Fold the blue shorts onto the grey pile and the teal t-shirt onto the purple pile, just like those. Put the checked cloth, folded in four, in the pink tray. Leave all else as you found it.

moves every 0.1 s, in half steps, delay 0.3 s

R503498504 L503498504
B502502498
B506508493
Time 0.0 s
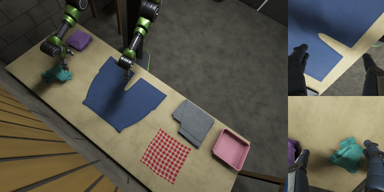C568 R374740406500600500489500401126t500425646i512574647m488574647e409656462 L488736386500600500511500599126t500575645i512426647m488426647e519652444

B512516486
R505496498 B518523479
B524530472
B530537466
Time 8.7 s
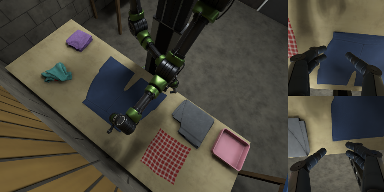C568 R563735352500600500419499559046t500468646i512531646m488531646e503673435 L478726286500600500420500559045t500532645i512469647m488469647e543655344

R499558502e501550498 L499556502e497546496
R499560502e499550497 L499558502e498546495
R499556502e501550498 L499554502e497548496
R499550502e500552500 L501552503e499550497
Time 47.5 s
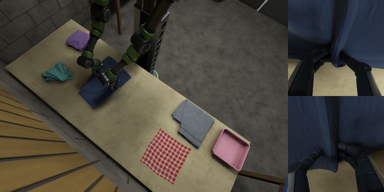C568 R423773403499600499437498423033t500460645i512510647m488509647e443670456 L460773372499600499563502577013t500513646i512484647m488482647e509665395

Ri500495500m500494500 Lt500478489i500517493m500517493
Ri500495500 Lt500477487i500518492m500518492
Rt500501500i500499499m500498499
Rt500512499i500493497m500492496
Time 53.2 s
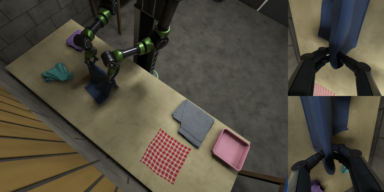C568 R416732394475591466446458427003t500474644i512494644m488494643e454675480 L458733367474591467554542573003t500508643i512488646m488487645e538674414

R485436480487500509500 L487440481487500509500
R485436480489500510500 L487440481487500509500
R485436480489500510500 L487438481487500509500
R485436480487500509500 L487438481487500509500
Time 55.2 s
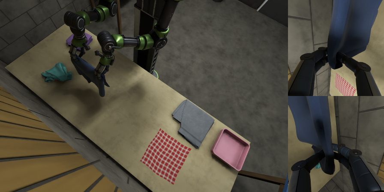C568 R406693380459572444458430442003t500474644i512494644m488494644e452674475 L448696354458572444543569558003t500507643i512487646m488486646e535674413

hold
hold
hold
hold
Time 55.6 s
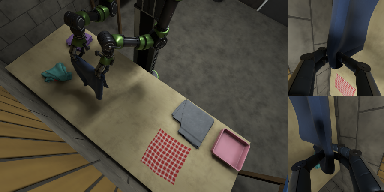C568 R406693380459572444458430442003t500474644i512494644m488494644e452674475 L448696354458572445543569558003t500507643i512487646m488486646e535674413

hold
hold
hold
hold
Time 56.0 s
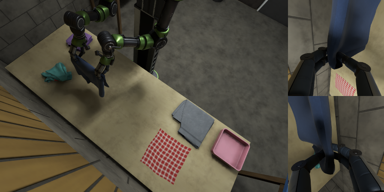C568 R406693381459572444458430442003t500474644i512494644m488494644e452674475 L448696354458572445543569558003t500507643i512487646m488486646e535674413

hold
hold
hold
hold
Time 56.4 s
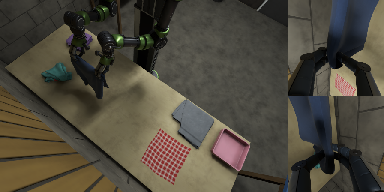C568 R406693381459572444458430442003t500474644i512494644m488494644e452674475 L448696354458572445543569558003t500507643i512487646m488486646e535674413

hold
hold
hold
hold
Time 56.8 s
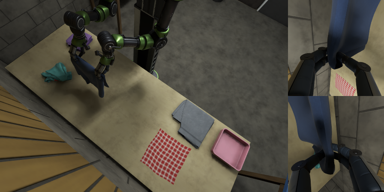C568 R406693381459572444458430442003t500474644i512494644m488494644e452674475 L448696354458572445543569558003t500507643i512487646m488486646e535674413

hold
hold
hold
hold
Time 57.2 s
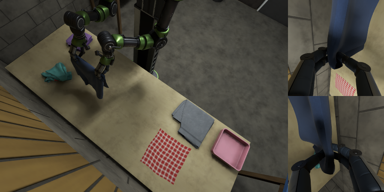C568 R406693381459572444458430442003t500474644i512494644m488494644e452674475 L448696354458572445543569558003t500507643i512487646m488486646e535674413

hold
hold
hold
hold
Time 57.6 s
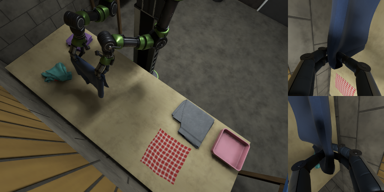C568 R406693381459572444458430442003t500474644i512494644m488494644e452674475 L448696354458572445543569558003t500507643i512487646m488486646e535674413

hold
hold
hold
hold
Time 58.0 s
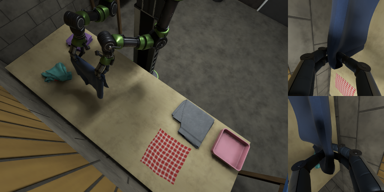C568 R406693381459572444458430442003t500474644i512494644m488494644e452674475 L448696354458572445543569558003t500507643i512487646m488486646e535674413

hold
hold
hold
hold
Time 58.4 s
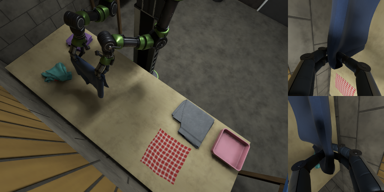C568 R406693381459572444458430442003t500474644i512494644m488494644e452674475 L448696354458572445543569558003t500507643i512487646m488486646e535674413

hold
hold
B500502500
B499506500
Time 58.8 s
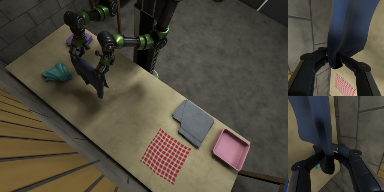C568 R406693381459572444458430442003t500474644i512494644m488494644e452674475 L448696354458572445543569558003t500507643i512487646m488486646e535674413

L504498502 B498512500
B497518500
B497524500
B496530500
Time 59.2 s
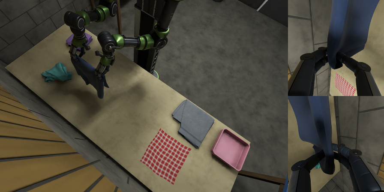C568 R407693380459572444457430442003t500474644i512494644m488494644e454674474 L449696353459572444543569558003t500507643i512487646m488486646e537674412

B495535500
B494539500
B494544500
B494548500
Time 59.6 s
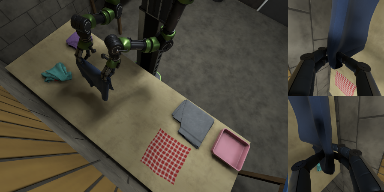C568 R419693374459572444458430442003t500474644i512494644m488494644e465674468 L461696347458572444543569558003t500507643i512487646m488486646e548674406

B493552500
B492556500
B491560500
B491563500
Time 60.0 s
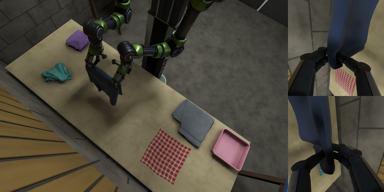C568 R436693364459572444457430442003t500474644i512494644m488494644e483674459 L478696338458572444543569558003t500507643i512487646m488486646e566674396

B491566500
B491568500
B490569500
B490570501
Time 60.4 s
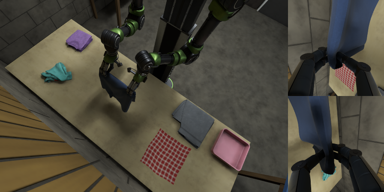C568 R457693353459572444458430442003t500474644i512494644m488494644e500674450 L499696327458572444543569558003t500507643i512487646m488486646e584674387

B490572501
B490573500
B490572500
B490571500
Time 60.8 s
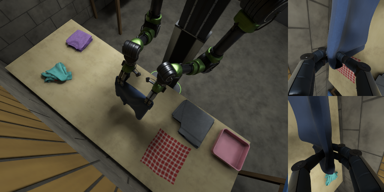C568 R487693337459572444458430442003t500474644i512494644m488494644e533674432 L529696310458572444542569558003t500507643i512487646m488486646e617674369

B490571500
B490570500
B490568500
B491565500
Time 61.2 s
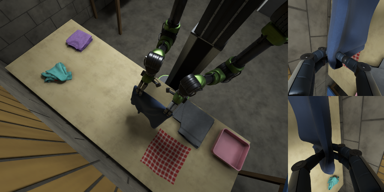C568 R515693322459572444458430442003t500474644i512494644m488494644e561674417 L557696296458572444542569558003t500507643i512487646m488486646e644674355

B492562500
B492559500
R498500504 B492556500
B492553500
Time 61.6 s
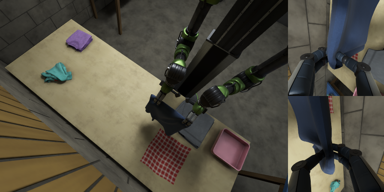C568 R537693310459572444458430442003t500474644i512494644m488494644e580674407 L579696284458572444542569558003t500507643i512487646m488486646e663674344

B493548500
B494544500
B495539500
B495534500
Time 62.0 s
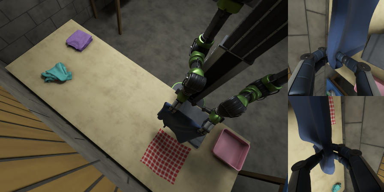C568 R560693298459572444458430442003t500474644i512494644m488494644e606674393 L603696271458572445542569558003t500507643i512487646m488486646e689674331

B496528500
B497523500
B498518500
B498512500
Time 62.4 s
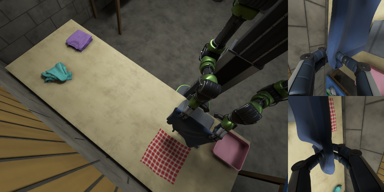C568 R574693291459572444458430442003t500474644i512494644m488494644e619674386 L616696264458572445542569558003t500507643i512487646m488486646e703674323

B499507500
hold
hold
hold
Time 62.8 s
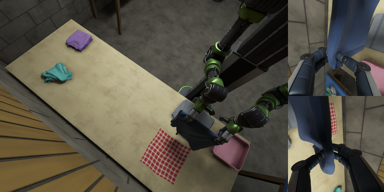C568 R579693288459572444458430442003t500474644i512494644m488494644e624674383 L621696261458572445542569558003t500507643i512487646m488486646e708674321

hold
hold
hold
hold
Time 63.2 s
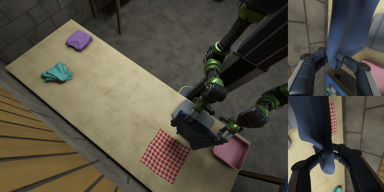C568 R578693288459572444458430442003t500474644i512494644m488494644e625674383 L620696262458572444543569558003t500507643i512487646m488486646e708674321

hold
hold
hold
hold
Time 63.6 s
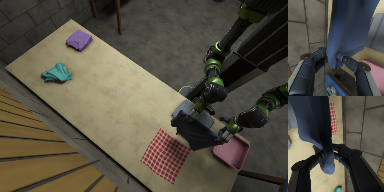C568 R579693288459572444458430442003t500474644i512494644m488494644e625674383 L621696262458572444542569558003t500507643i512487646m488486646e708674321

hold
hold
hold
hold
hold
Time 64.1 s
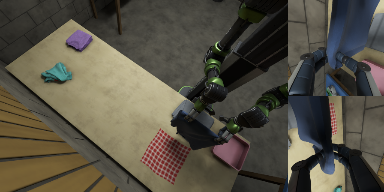C568 R578693288459572444458430442003t500474644i512494644m488494644e625674383 L621696262458572444542569558003t500507643i512487646m488486646e708674321

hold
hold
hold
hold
R502500501 L502500501
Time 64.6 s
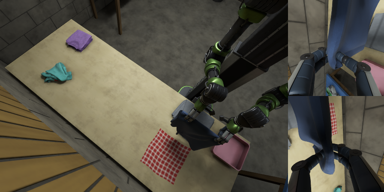C568 R578693288459572444458430442003t500474644i512494644m488494644e625674383 L621696262458572444542569558003t500507643i512487646m488486646e708674321

R504506500 L504506500
R509514500503500499500 L507514499501500498500
R514524498504500497500 L513526495504500497500
R519532498506502496500 L516534494504500495500
R520538496506502496500 L519540491504500495500
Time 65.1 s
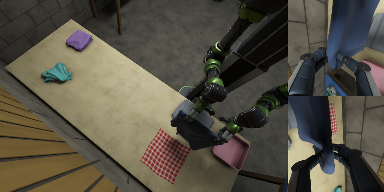C568 R579694288459572444458430442003t500474644i512494644m488494644e625674383 L621697261458572444542569558003t500507643i512487646m488486646e708674321

R520540496506502496500 L519540493504502495500
R519540498504500495500 L520540496504502495500
R519542502504500495500 L518540500504500495500
R516542508504500495500 L515542505504500497500
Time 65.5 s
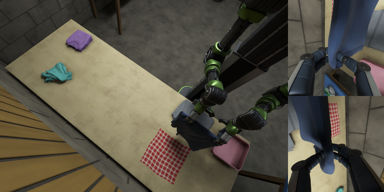C568 R582700287460575447456433440003t500474644i512494644m488494644e625674383 L623703260460575446544567560003t500507643i512488646m488486646e710674321

R514542513504500497500 L513542510504500497500
R512542517504500497500 L513542515504500497500
R512542517504500497500 L514540518504500497500
R512540517504500497500 L514540518504500497500
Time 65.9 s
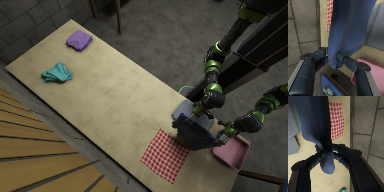C568 R584708287462577449454436439003t500474644i512494644m488494643e625675385 L626711260462577449546564562003t500507643i512488646m488487646e712675322

R512542517504500497500 L512540517
R512542517504500497500 L512542517504500497500
R512542517504500497500 L514542518504500497500
R512540517504500497500 L514540518
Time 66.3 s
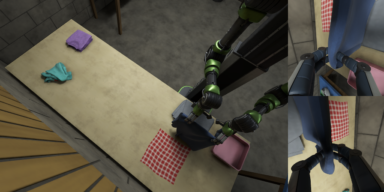C568 R586715290463579451453438437003t500474644i512494644m488494643e627675387 L628718263463579450547562563003t500507643i512488646m488487646e714675324

R515538520 L516538518503500499500
R518534524 L518534524
R522532528 L522532528
R521530530 L524532529
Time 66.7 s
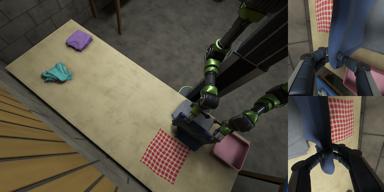C568 R588723293464580453451441436003t500474644i512494644m488494643e627675390 L630726265464580452548560564003t500507643i512488646m488487646e716675325

R523530531 L524530529
R521530530 L521530530
R521532530 L521530530
R521532530 L522532528
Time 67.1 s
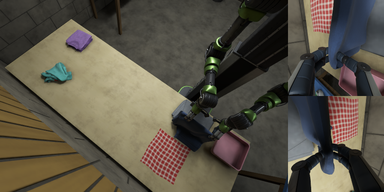C568 R592729297464581453451441436003t500474644i512494644m488494643e629675395 L634732270465581452548559565003t500507643i512488646m488487646e721675328

R521530530 L522530528
R519524526 L521526525
R515518520 L515518520
R509510513 L510510511
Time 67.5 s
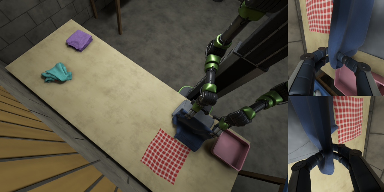C568 R595735302464581453451441436003t500474644i512494644m488494643e630674401 L637738275465580452548559564003t500507643i512488646m488487646e725674330

hold
hold
hold
hold
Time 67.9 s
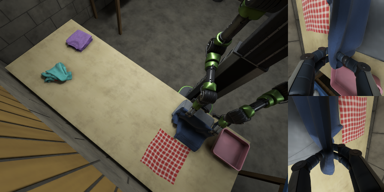C568 R598738305464581453451441436003t500474644i512494644m488494643e631674403 L639741278465580452548559564003t500507643i512488646m488487646e728674331

hold
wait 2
R506502507 L506502507
R510506511 L509506513
R517510521499500502500 L517510521
